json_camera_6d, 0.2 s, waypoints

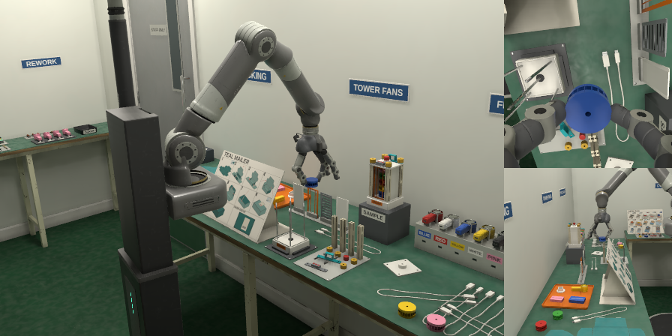R 225 38 1915, 5 95 31, 88 -19 43, 43, tips 0 -34 176, 30 96 176, 0 32 178, -30 96 176. Base. Camera 881, -4 -95 -31
{"arm": {"position": [0.225, 0.038, 1.915], "rotation": [-0.464, -0.255, 0.848, 0.884, -0.189, 0.427], "gripper": 0.043, "thumb": [0.000, -0.034, 0.176], "index": [0.030, 0.096, 0.176], "middle": [0.000, 0.032, 0.178], "ring": [-0.030, 0.096, 0.176]}, "base": [0.000, 0.000, 0.000]}

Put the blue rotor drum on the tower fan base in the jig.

{"arm": {"position": [0.185, 0.045, 1.880], "rotation": [-0.557, -0.236, 0.796, 0.830, -0.207, 0.518], "gripper": 0.028, "thumb": [0.000, -0.024, 0.173], "index": [0.030, 0.095, 0.176], "middle": [0.000, 0.014, 0.173], "ring": [-0.030, 0.095, 0.176]}, "base": [0.000, 0.000, 0.000]}
